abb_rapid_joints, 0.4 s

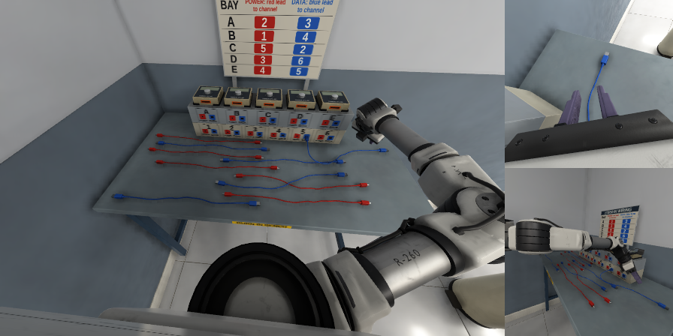R joints 73 100 -98 82 -116 65 72, 830 -423 90, 42 -49 -77, -79 -61 -5, 31. Torso joints 607. Base. Head 5 50. Camera 247 7 544, 64 6 -76, 9 -100 0
MoveAbsJ [73.2,99.8,-97.6,82.4,-115.9,64.6,72.2], vmax, fine, tool0;
g_MoveTo 31.0;
Set_torso [606.6];
Set_base [0.0,0.0,0.0];
Set_head [5.0,49.9];

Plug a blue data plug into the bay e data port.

MoveAbsJ [63.8,96.0,-100.1,60.4,-117.6,67.2,76.9], vmax, fine, tool0;
Set_base [0.2,0.0,0.0];
